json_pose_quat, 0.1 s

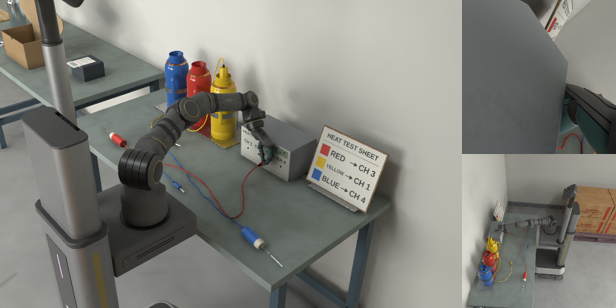R 583 41 59, -10 1 -100, -2 -100 -1, 2, tips 8 40 100, 17 55 107, 1 55 106. Base. Camera -560 -1078 1083, 56 64 -53, 75 -66 1
{"arm": {"position": [0.583, 0.041, 0.059], "rotation": [0.007, -0.999, 0.009, 0.049], "gripper": 0.002, "thumb": [0.008, 0.040, 0.100], "index": [0.017, 0.055, 0.107], "middle": [0.001, 0.055, 0.106]}, "base": [0.000, 0.000, 0.000]}

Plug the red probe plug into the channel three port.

{"arm": {"position": [0.585, 0.044, 0.057], "gripper": 0.000, "thumb": [0.017, 0.065, 0.083], "index": [0.016, 0.022, 0.089], "middle": [0.004, 0.037, 0.098]}, "base": [0.000, 0.000, 0.001]}
